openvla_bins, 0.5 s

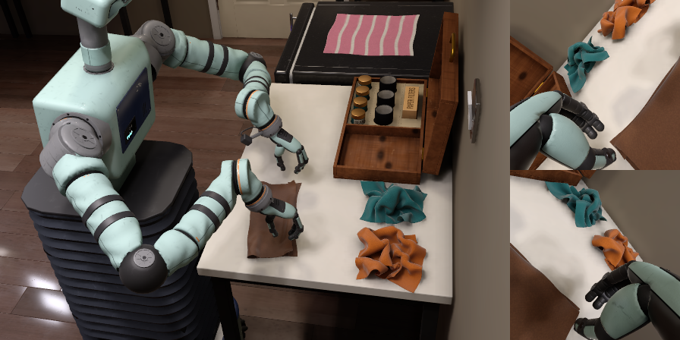R 66 145 1446, 3 77 63, 100 1 -7, 22, tips 13 22 104, 18 56 105, 3 57 105. L 91 -5 1630, 3 77 64, -97 -13 20, 23, tips 12 -22 104, 17 -57 105, 3 -57 105. Base. Camera 1087, -10 -77 -62

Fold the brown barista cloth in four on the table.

118 114 112 125 120 113 71 128 128 128 128 128 128 128 128 128 120 107 120 129 174 155 72 128 128 128 128 128 128 128 128 128 128 128 128
